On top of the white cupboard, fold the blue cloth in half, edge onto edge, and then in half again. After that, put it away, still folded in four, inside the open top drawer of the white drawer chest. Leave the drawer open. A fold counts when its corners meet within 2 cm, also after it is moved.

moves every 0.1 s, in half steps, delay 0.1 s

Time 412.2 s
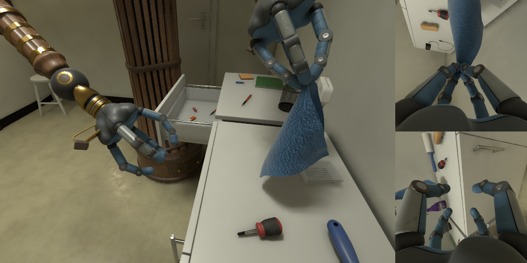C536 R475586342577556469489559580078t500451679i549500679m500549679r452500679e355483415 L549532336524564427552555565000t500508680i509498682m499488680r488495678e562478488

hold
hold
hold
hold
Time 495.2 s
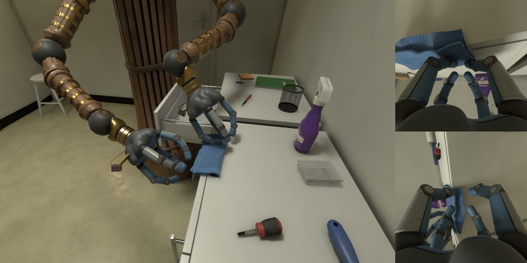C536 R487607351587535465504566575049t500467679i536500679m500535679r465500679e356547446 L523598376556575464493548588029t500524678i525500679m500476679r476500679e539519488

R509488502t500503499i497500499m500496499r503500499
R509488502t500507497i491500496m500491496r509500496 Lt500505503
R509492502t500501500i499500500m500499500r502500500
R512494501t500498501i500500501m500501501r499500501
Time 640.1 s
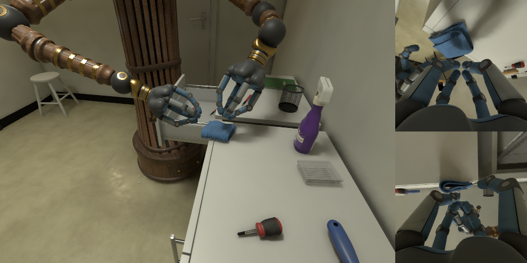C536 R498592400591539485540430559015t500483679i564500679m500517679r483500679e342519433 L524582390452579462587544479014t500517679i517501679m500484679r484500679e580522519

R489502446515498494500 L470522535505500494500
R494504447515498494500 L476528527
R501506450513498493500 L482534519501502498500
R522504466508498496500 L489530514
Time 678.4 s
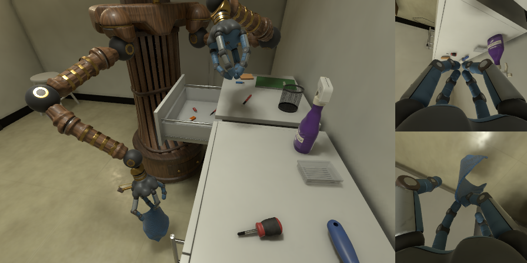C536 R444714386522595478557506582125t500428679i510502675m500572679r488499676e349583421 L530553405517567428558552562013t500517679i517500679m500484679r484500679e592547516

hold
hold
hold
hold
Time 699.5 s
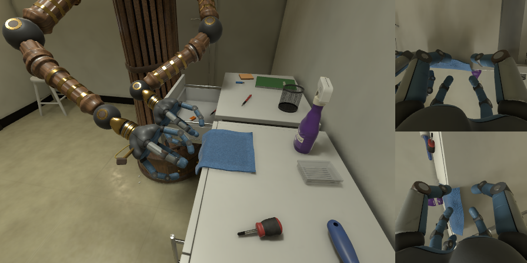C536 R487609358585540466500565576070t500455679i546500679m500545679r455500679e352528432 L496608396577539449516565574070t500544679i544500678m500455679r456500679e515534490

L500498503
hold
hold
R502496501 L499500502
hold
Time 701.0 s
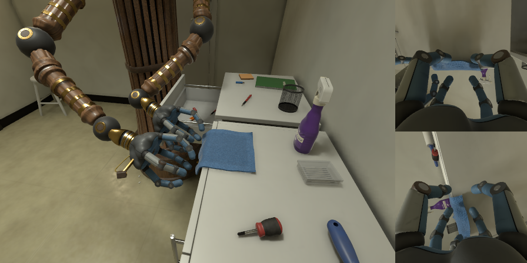C536 R490610351589529465513557581070t500455679i546500679m500545679r455500679e358536434 L497609388579530447530555578070t500544679i544500678m500455679r456500679e504533488

R529498492 L525500491
R529498495500502500500 L529498495
R525498497 L527496498
R516492500 L517492501e509492495
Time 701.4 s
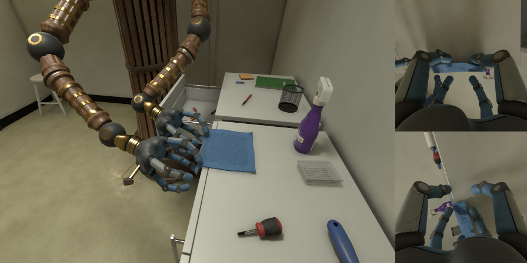C536 R496610348590525464518554582070t500455679i546500679m500545679r455500679e365540434 L501610385580528447535551579070t500544679i544500678m500455679r456500679e503533489

R505484504 L503488502
R498478503 L500482503
R498478503 L499482504
R499480504 L499482504
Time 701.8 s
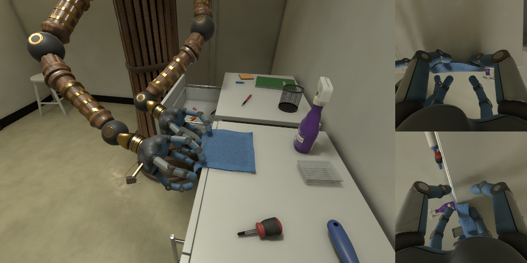C536 R497608348590525464518554582070t500455679i546500679m500545679r455500679e365539433 L503608385580528447535551579070t500544679i544500678m500455679r456500679e507532487

R498480503 L498482503
R496480502 L498482503
R498480503 L499484504
R498486503 L500488503
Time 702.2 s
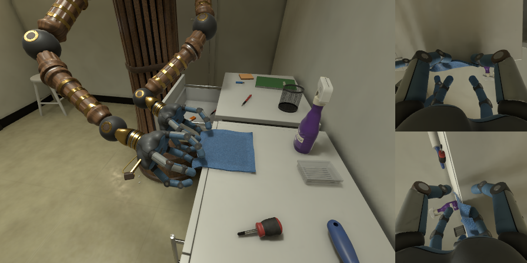C536 R497604348590525464518554582070t500455679i546500679m500545679r455500679e362537433 L503604385580528447535551579070t500544679i544500678m500455679r456500679e509530487

L500494503
hold
hold
R501500506504500498500t500502500i498500500m500498500r502500500 L499502504505502497500t500499500m500501500
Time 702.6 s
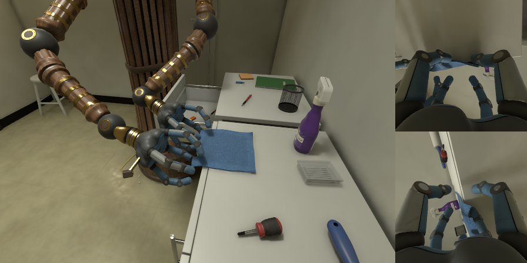C536 R496603348590525464518554582070t500455679i546500679m500545679r455500679e361536433 L503603385580528447535551579070t500544679i544500678m500455679r456500679e510530486

R499502507507502498500t500506500i494500500m500494500r506500500 L498506506512504491500t500495500i496500500m500505500r504500500
R499504507507502498500 L498506506515506491500
R501502506508502496500t500506500i494500500m500494500r506500500e509498495 L499504507515506491500t500495500i496500500m500505500r504500500
R501502506508502496500t500506500i494500500m500494500r506500500 L502504507511504493500t500495500i496500500m500505500r504500500
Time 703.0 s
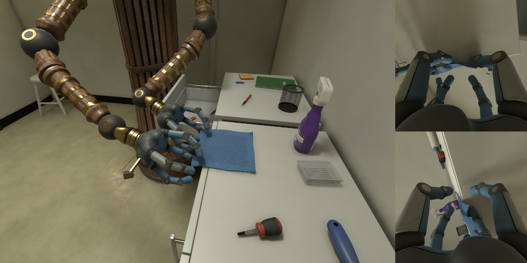C536 R496604349590525464520550584060t500461679i540500679m500540679r460500679e361536433 L502604385580528447540542582061t500540679i541500678m500459679r459500679e509530486

R501502506507502498500t500506500i494500500m500494500r506500500 L502502507507502495500t500495500i496500500m500505500r504500500
R501502508507502498500t500506500i494500500m500494500r506500500 L504500508t500495500i496500500m500505500r504500500
R501502508t500506500i494500500m500494500r506500500 L504500508501500498500t500495500i496500500m500505500r504500500
R501502508t500506499i493500499m500494499r506500499 L504500508t500495500i496500500m500505500r504500500
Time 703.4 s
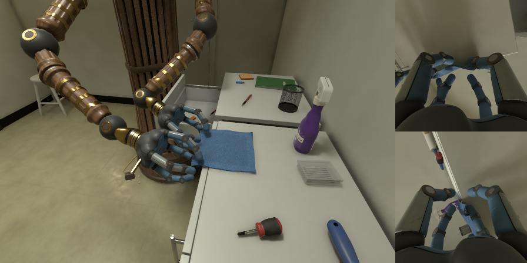C536 R496605350590525464522545587045t500469679i533500680m500533679r467500679e362536433 L503605387580528447543536583049t500533679i537500678m500465679r463500679e509530486

R501500508t500506499i493500499m500493499r506500499 L502500507t500495500i496500500m500505500r504500500
R503500510t500505500i494500500m500494500r506500500 L504498508499500502500t500495500i496500500m500505500r505500500
Rt500504500i495500500m500495500r505500500 L503498510496500502500t500495500i496500500m500505500r505500500
R502500507t500504500i495500500m500495500r505500500 L504498508495498503500t500495500i496500500m500505500r505500500
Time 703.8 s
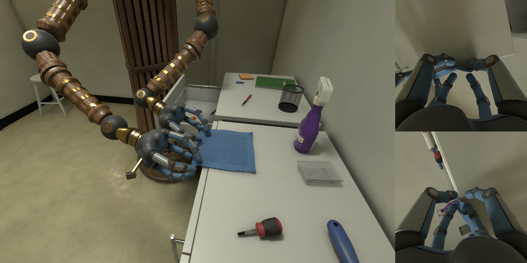C536 R497605351590525464522545587030t500476679i526500679m500526679r474500679e361537434 L503606388580528447543537583036t500527679i532500679m500471679r468500679e510530487

R501500508t500504500i494500500m500494500r505500500 L504498508493496505500t500495500i496500500m500505500r505500500
R501498508497500500500t500504500i494500500m500494500r505500500 L504496508489496507500t500495500i496500500m500505500r505500500
R501496508493498502500t500504501i494500500m500494500r505500500 L505494509485496509500t500495500i496500500m500505500r505500500
R503494510489496504500t500504500i494500499m500494499r506500499 L505494509484494510500t500495500i495500500m500506500r505500500e504500501
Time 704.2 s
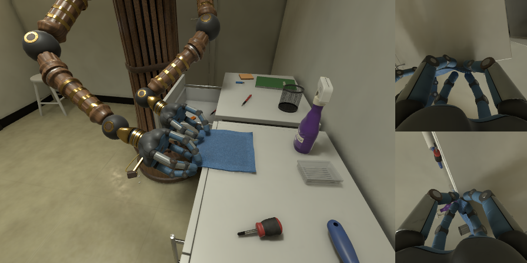C536 R497606352590525464522546586019t500481679i519500679m500519679r480500679e361538435 L504606389580528447539544581024t500520679i528500679m500477679r474500679e512531487

R504494508485496506500t500505500i494500500m500494500r506500500 L504494508481494511500t500495500i495500500m500506500r505500500
R504494508481496508500t500506500i494500500m500494500r505500500 L504494508481494511500t500495500i495500500m500506500r505500500
R503494510479494507500t500505500i494500500m500494500r506501500 L505496509483494512500t500495500i495500500m500506500r505500500
R503496510482494506500t500506500i493500499m500492499r508501499 L505496509483494512500t500495500i495500500m500506499r506500500
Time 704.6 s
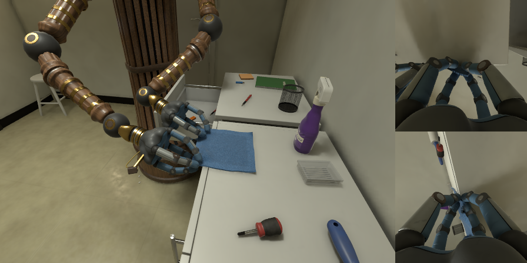C536 R497605354590525464516557580009t500487679i514500680m500515681r484499680e360539436 L505605390580528447530558576011t500514679i522500679m500483680r480500679e515531488

R503498510482496506500t500507499i491500499m500490499r509501498 L504496508485494509500t500494500i495500500m500507499r506500500
R501496508485496506500t500508498i495500498m500495497r505501497 L502498507488496506500t500494499i495500500m500506499r506501499
R499496507489498504500t500510495i486500492m500484491r516502492 L502498507491498505500t500492499i494500500m500506500r508501499
R499498504493498502500t500520487i468500478m499466478r533502479 L502498507t500491499i494499499m501508500r503502498
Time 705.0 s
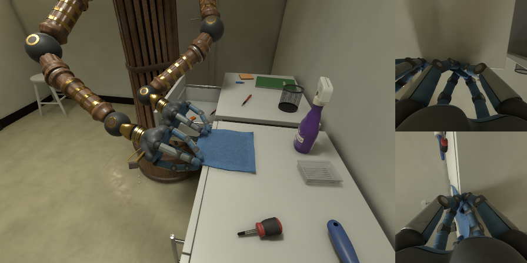C536 R498605355590525464511567573003t500491680i513500682m501514682r485498681e360541437 L506605391580528447524567570003t500511681i517501680m499488680r483498681e517533489

R502498504t500529479i454500464m498451464r546502465 L502498504t500495498i492499499m501509500
Rt500532475i451500458m498448458r549503459 Lt500497497i491499498m501506498
Lt500497496i490499497m501505495
Lt500488494i487498493m502515493r511502495
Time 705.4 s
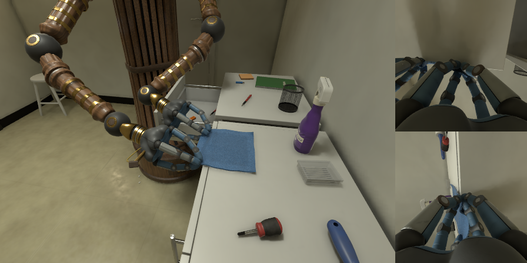C536 R498605355590525464510569572000t500492679i511500681m503511682r487496681e360541437 L506605392580528447523568570002t500511682i515501682m498489683r482499680e518533490

Lt500475486i471499480m503534480r527501483
Lt500465477i458499466m503549465r541501470
Lt500461472i454498460m503553456r545502463
Li455498461r543502464
L500498503
R495490503500500503500 L493490505502500504500
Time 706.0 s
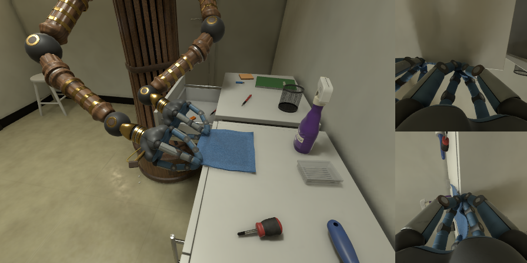C536 R498605355590525464510569572000t500492679i511500681m503511682r487496681e360541437 L506605392580528447523568570000t500510682i511502680m497490683r486498679e518533490

R486478504504500511500 L484476508505500509500
R471468508505500517500 L467466512507500513500e510478487
R450462512506500518500 L445464518509500515500
R432464515508500516500 L430466518509498512500
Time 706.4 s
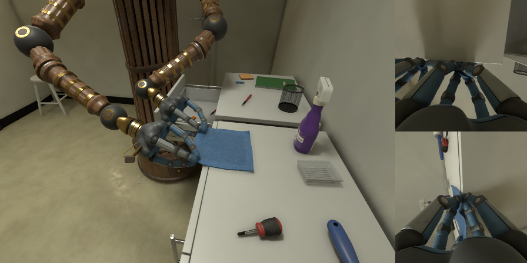C536 R494601356588532465505568574000t500492679i511500681m503511682r488496681e355532434 L502601393578535447519567572000t500510682i511502680m497490683r486498679e521531488

R421470517506500515500 L423472521507498511500
R419474515504498514500 L420474521505500509500
R421470517504498511500 L423472521505500507500
R433458514504498508500 L436458516503500505500e464480484
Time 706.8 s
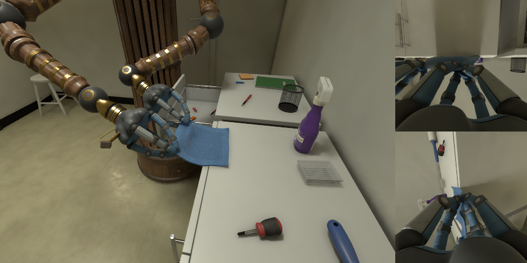C536 R478595359584543466498564577000t500492679i511500681m503511682r488497681e341513431 L485595397575544450513564576000t500510682i511502680m497490683r486498679e515529486

R453438511503498505500 L460436512e484468482
R493436505 L499436504
R541454494 L544460496
R574478487 L577486487
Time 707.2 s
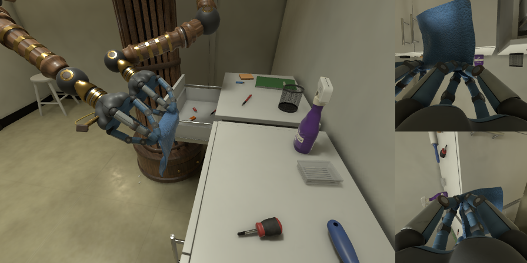C536 R468584361582547467495562578000t500493679i511500681m503511682r488497681e334497431 L476583400573547450512563577000t500510682i511502680m497490683r486498679e513523484

R586496484 L586500484
R585504486 L587504487e557494509
R581506488 L584506487e555492511
R582504486497502500500 L583504489e553496514
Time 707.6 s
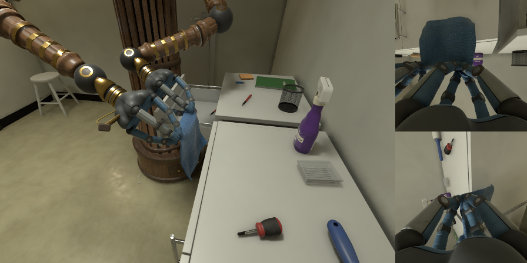C536 R485583357582548468495562578000t500493679i511500681m503511682r488497681e347498422 L494583396573547451512563577000t500510682i511502680m497490683r486498679e527522485

R584504487 L583506489e549500516
R584506487 L585506486e549496516
R585504486 L585504486e546494516
R585504486 L585504488e545496517
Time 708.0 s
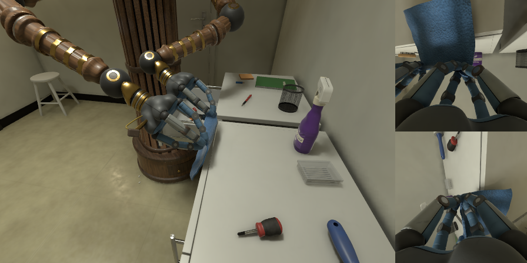C536 R504584353582547467495563578000t500493679i511500681m503511682r488497681e362502416 L512584392573547451512563577000t500510682i511502680m497490683r486498679e539521489

R584504487 L585504488e545494517
R584502487 L584504487e540492517
R582502486 L582502486e538492517
R570506489 L569506490500500503500e529496515
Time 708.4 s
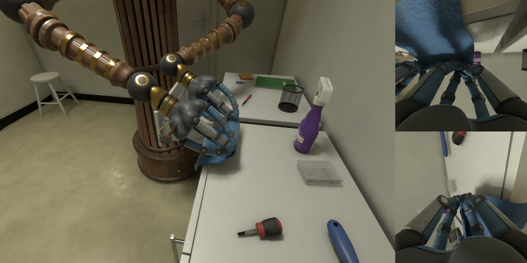C536 R523586350582547468495562578000t500493679i511500681m503511682r488497681e380504411 L531586388574547451512563577000t500510682i511502680m497490683r486498679e549520493

R548512494500502503500 L547512496502500504500
R517514498502502504500 L517516501502500504500
R489514504502500504500 L489516504502500504500
R481510505500500503500 L481510505
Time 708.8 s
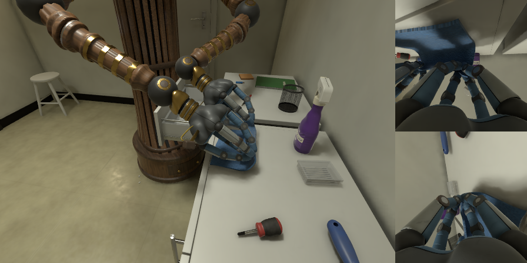C536 R534589347581549468494562579000t500493679i511500681m503511682r488497681e393504409 L542589386573549451511562578000t500510682i511502680m497490683r486498679e554520495

R489502504 L488502506502500501500
hold
hold
hold
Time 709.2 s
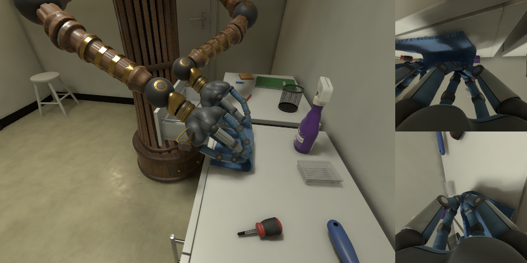C536 R531591348580550468493561579000t500493679i511500681m503511682r488497681e392504409 L539590386572550452510561578000t500510682i511502680m497490683r486498679e553521495

L500498503
hold
R496498502
hold
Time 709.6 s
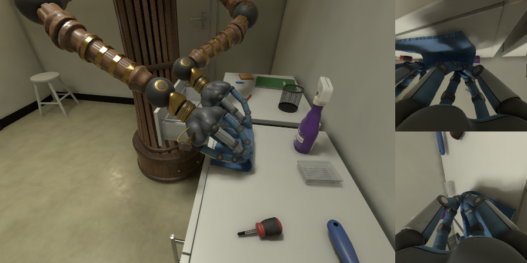C536 R531591348580550468493561579000t500493679i511500681m503511682r488497681e392504409 L539590386572550452510561578000t500510682i511502680m497490683r486498679e553521495

hold
hold
R487498510500506503500 L493502509500506503500
R472500516501510506500e476510504 L485504516503512505500
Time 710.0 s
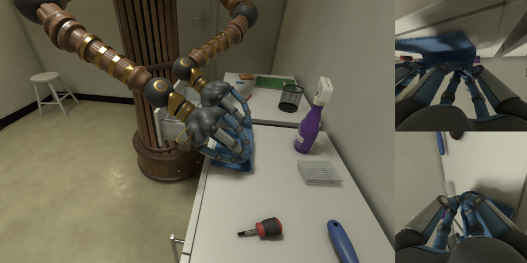C536 R531591348580551467494561579000t500493679i511500681m503511682r488497681e391504409 L539591386571550451510561578000t500510682i511502680m497490683r486498679e553521495

R467502520502512507500 L480504520505514507500
R467504520503514505500 L478504518505514507500
R468506518503514505500 L479508517503512505500
R466508517502510507500 L480510515503508505500e505500504
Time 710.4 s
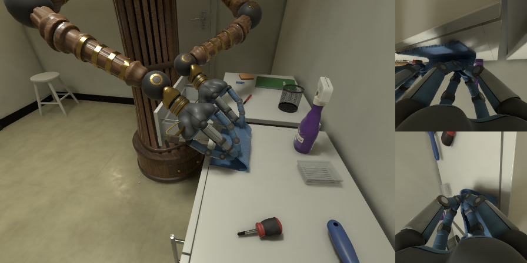C536 R523592351574555461499559581000t500493679i511500681m503511682r488497681e384506411 L534592389564555446516559579000t500510682i511502680m497490683r486498679e558521498

R468508515502508507500 L477510513505506504500e498500499
R468508515502506504500 L479510511503504502500e496504499
R473508515 L481508511502502504500i456498462
R480506510500502503500 L487504510500502503500
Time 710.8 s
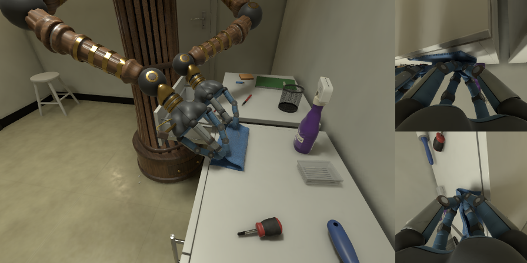C536 R516594355570558458501558582000t500493679i511500681m503511682r488497681e377508413 L529595392560558445518558580000t500510682i511502680m497490683r486498679e559522499

R489502507 L494502508502502501500
hold
L502498501
hold
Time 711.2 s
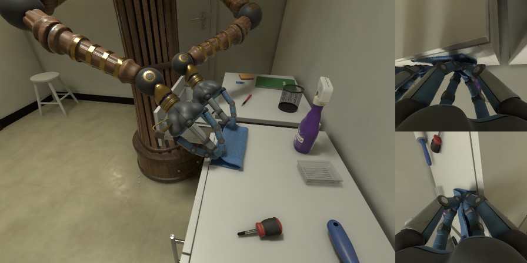C536 R514595356569559458501558582000t500493679i511500681m503511682r488497681e375508413 L528596392559559444518557580000t500510682i511502680m497490683r486498679e559522500

hold
R500498503 L505498504
R500498503500502500500 L510498503500502500500
R502498504 L512498501500504500500
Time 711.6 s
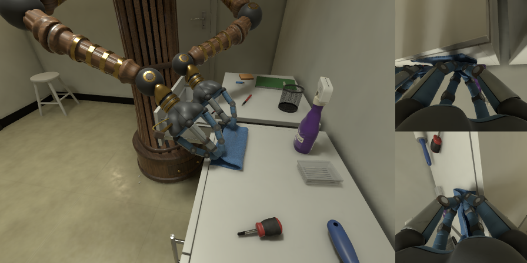C536 R514595355569559458501558582000t500493679i511500681m503511682r488497681e375508413 L528596392558559444519557580000t500510682i511502680m497490683r486498679e559522500

L512496501
R499498504
hold
R499498502
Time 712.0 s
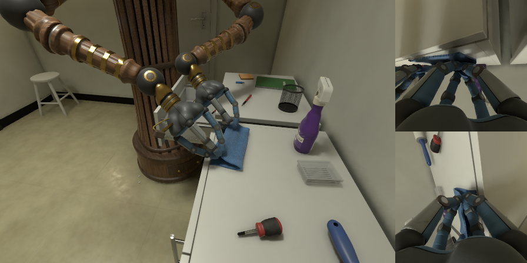C536 R514595356568559457501558582000t500493679i511500681m503511682r488497681e375509414 L530596392558559443520557580000t500510682i511502680m497490683r486498679e561522501

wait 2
Lt500464474m503552457r542502465
L502496504t500474482i468498474m503539470r531502476
Lt500495492i492498491m503511489r509502492
L500494503t500512497i510498498m503486497r492502499
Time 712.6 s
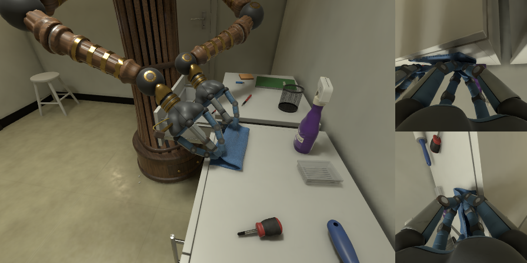C536 R514595356568559457501557582000t500493679i511500681m503511682r488497681e375509414 L530596392558559443520557580000t500510681i512502679m497490683r486498678e561522501

L500492503t500516500i513498500m504481499r490502501
L501492506t500514500i514497503m504484498r489502503
L502494507t500506500i507499502m501493499r494501502
L502494507t500500499i501500500m500500499r499500500
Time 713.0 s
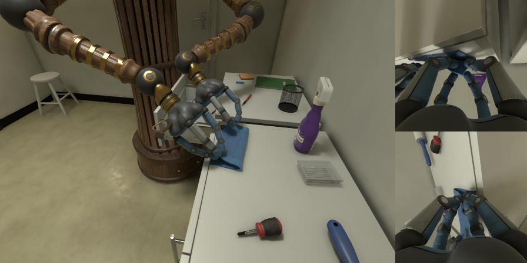C536 R514595356568559457502558582000t500493679i511500681m503511682r488497681e375509414 L530595392558559443520557580032t500526679i525500679m501474679r476500679e562521501

L504494508t500498499m499501500r502500499
L506496512t500494497i493500496m499507497r508500496
L507498521t500491496i487500494m500512494r513500494
L509498527t500489495i484500492m500516492r516500492e516498512
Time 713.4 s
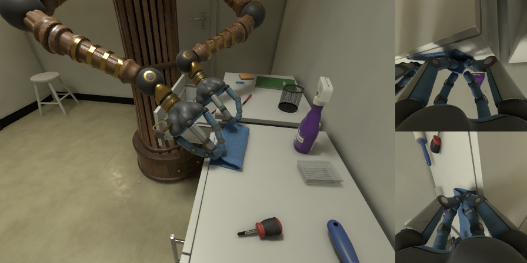C536 R514595356568559457502558582000t500493679i511500681m503511682r488497681e375509414 L531594394558559443520557580024t500522677i521500676m500478677r480500677e563521502

L511498529m500511494e516496512
L511498529t500508504i511500506m501490506r489500506
L509498530i514499507m502487507r485500507
L509498530i514499507m502487507r486500506
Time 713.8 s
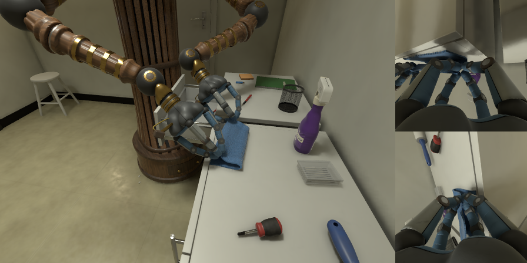C536 R514595356568559457502558582000t500493679i511500681m503511682r488497681e375509414 L533594400557559443520557579018t500519676i518501676m500481676r484500675e567521505

L512500530i504499502m500496502r495500502
L511498531500502500500i499500500m500501500
L512486533500506500500m500503499
L512474533502510501500i498500499e538476523
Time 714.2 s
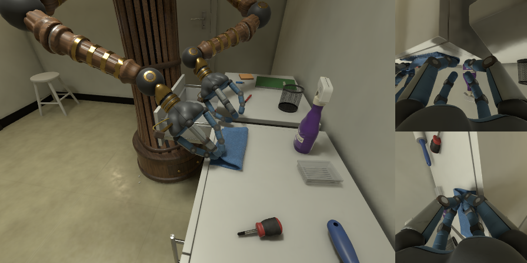C536 R514595356568559457502558582000t500493679i511500681m503511682r488497681e375509414 L535593407557559442521557579030t500524679i525500680m500475680r475500679e572522510

L511464521505520504500
L508454506506530505500
L507452498506536505500
L506456492506536505500e551440532
